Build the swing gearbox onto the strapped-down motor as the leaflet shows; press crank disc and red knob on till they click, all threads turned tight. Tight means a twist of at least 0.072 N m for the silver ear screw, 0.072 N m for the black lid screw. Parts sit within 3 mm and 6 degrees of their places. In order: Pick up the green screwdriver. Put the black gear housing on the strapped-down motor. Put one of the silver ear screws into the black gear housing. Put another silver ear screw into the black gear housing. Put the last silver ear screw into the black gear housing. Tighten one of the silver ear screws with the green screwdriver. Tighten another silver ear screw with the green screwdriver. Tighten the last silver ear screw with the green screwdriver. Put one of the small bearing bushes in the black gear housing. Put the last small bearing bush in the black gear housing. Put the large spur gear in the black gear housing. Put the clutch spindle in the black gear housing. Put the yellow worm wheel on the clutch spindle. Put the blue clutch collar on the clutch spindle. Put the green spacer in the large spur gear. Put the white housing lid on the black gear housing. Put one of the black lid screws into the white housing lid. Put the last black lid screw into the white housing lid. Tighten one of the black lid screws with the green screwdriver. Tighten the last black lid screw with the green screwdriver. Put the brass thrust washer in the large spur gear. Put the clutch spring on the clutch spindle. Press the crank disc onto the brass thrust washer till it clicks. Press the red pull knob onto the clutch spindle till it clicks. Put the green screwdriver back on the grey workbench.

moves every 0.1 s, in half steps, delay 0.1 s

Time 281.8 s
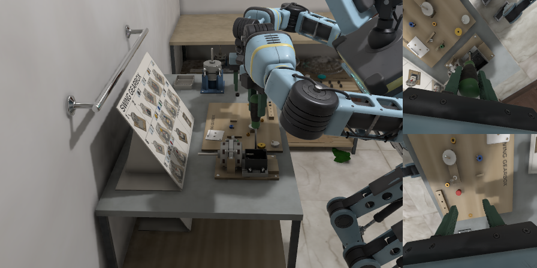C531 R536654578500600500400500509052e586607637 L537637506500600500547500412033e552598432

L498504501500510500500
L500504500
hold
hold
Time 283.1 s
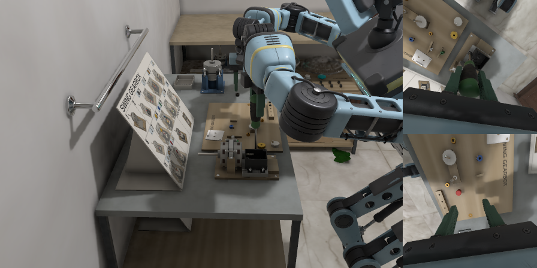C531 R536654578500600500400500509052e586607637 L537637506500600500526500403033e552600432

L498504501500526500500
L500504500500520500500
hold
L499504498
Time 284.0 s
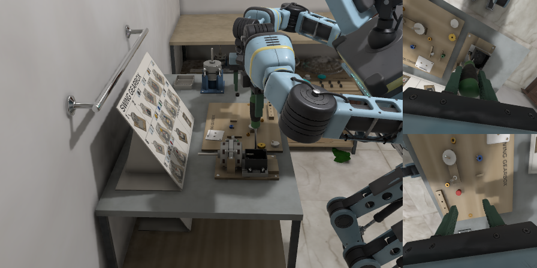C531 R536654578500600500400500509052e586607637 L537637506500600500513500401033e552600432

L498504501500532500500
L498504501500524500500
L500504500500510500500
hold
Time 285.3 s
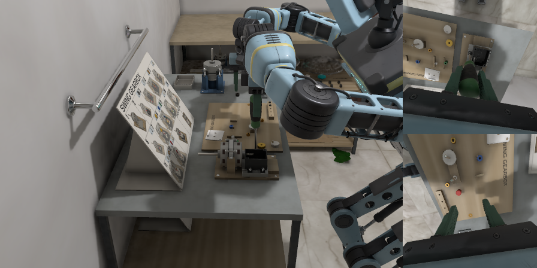C531 R536654578500600500400500509052e586606637 L537637506500600500486500401033e552598431

hold
L500504500500514500500
L500504500500526500500
L498504501500520500500e500500500
hold
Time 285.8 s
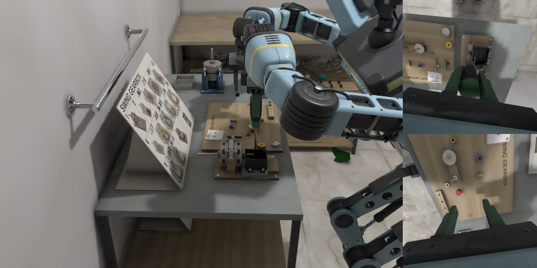C531 R536654578500600500400500509052e586606637 L537637506500600500475500403033e552598431

hold
L500504500
hold
hold
hold
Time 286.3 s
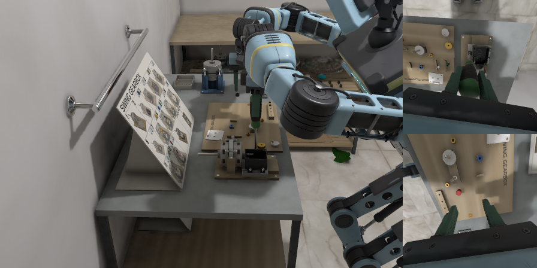C531 R536654578500600500400500509052e586606637 L537637506500600500474500403033e552598431

L500504500500514500500
L500504500500526500500
L500504500500520500500
hold
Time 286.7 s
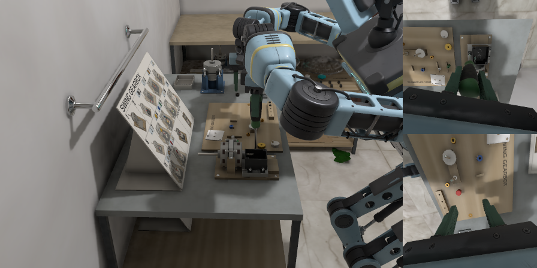C531 R536654578500600500400500509052e586606637 L537637506500600500466500406033e552598431

hold
hold
hold
L498496501
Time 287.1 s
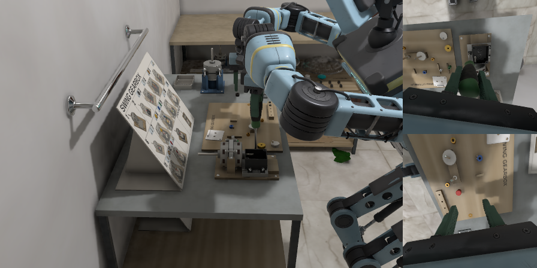C531 R536654578500600500400500509052e586606637 L537637506500600500463500407033e552599431

L498490501500492500500
L500488500500454500500e504482499
L500490500498412501500e506476501
L500496500498390501500e506478498
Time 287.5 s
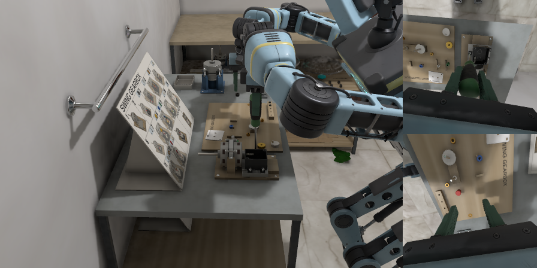C531 R536654578500600500400500509052e586606637 L537636506500600500476500403033e552597432

L500498500498390501500
L500500500498390501500
L500500500500388500500e506480498
L500498500501388502500
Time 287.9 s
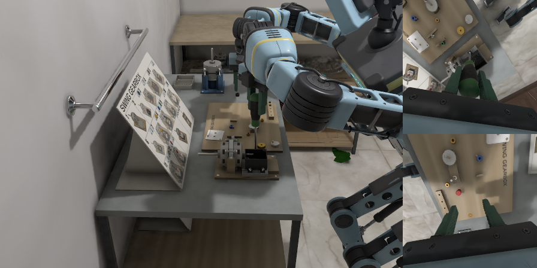C531 R536654578500600500400500509052e586606637 L537636506500600500563500423033e553594431

L502498499498396501500
L503500500500434500500
L501500502500476500500
hold
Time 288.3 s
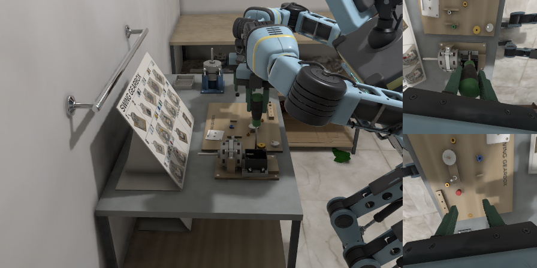C531 R536654578500600500400500509052e586606637 L537636506500600500596500472033e555590431

hold
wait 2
L500508500
L500514500e500500500
L499512498
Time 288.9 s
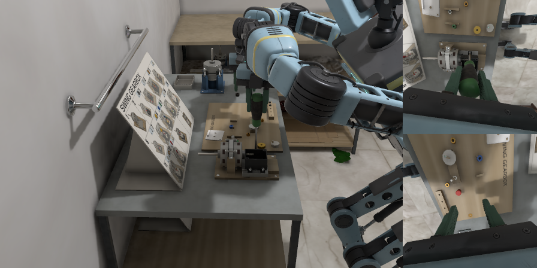C531 R536654578500600500400500509052e586606637 L537636506500600500596500472033e554590431

hold
hold
hold
hold
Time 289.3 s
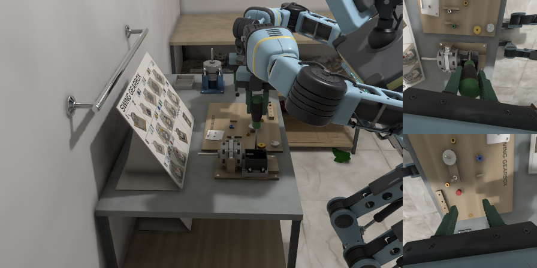C531 R536654578500600500400500509052e586606637 L537637506500600500596500472033e555590431

L500504500500510500500
L500504500500522500500
L500504500500528500500
L499504498500528500500
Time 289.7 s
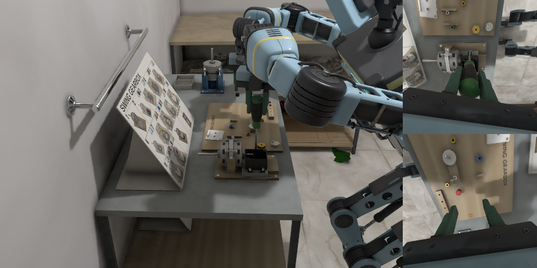C531 R536654578500600500400500509052e586606637 L537637506500600500595500468033e554591431

L500500500500490500500
L500500500500480500500
hold
hold
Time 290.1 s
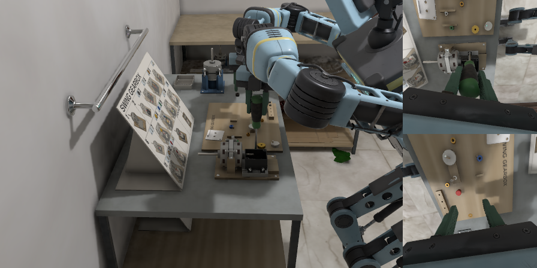C531 R536654578500600500400500509052e586607637 L537637506500600500594500465033e554591431

hold
hold
L500502500500520500500
L500504500500536500500
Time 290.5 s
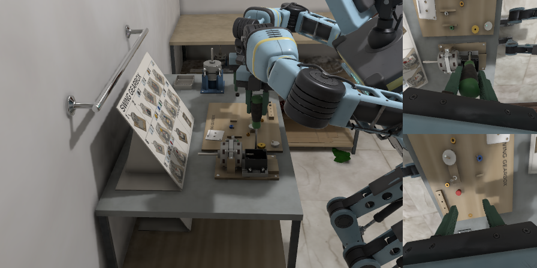C531 R536654578500600500400500509052e586606637 L537637506500600500594500465033e554591431

L500504500500526500500
Le502496499
hold
hold
